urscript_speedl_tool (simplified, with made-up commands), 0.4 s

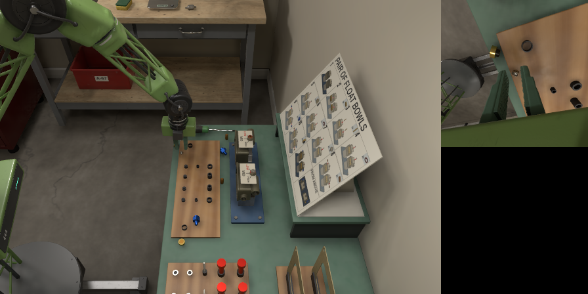R -134 954 846, 0 100 2, 100 0 -3, 21. Base. Camera 1866, 1 75 67, 100 -1 0

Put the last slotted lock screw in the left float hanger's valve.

speedl(in_tool([0.002, 0.000, 0.050, 0.00, 0.00, 0.03]), a=5)
rq_move(202)
set_base([0.000, 0.000, 0.000])
